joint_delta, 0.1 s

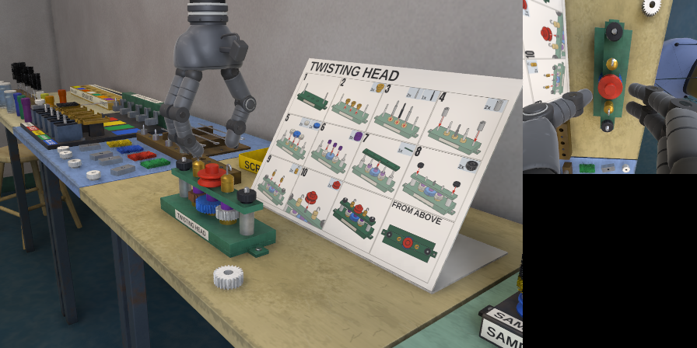R joints 135 14 -121 119 -54 30 4, 605 28 149, 0 -1 -100, -99 -14 0, 52, tips 0 -38 177, 15 36 178, -15 36 178. Torso joints 466. Base. Camera 316 -657 334, 46 83 -31, 88 -48 0

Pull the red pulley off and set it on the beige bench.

R490495489503510484503501t500499500i500500500m500500500 B500500500
